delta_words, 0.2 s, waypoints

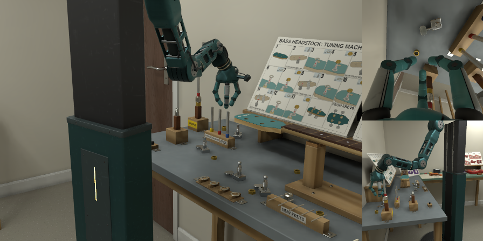R 186 395 1719, 0 100 6, -91 3 -42, 30, tips 0 -24 153, 20 11 152, -20 12 153. Base. Camera 1362, 0 26 96, 100 0 0

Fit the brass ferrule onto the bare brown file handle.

R down 53 away 24 ccw 4 tipleft 1 open 1t500499500i500501500m500500500 B500500500
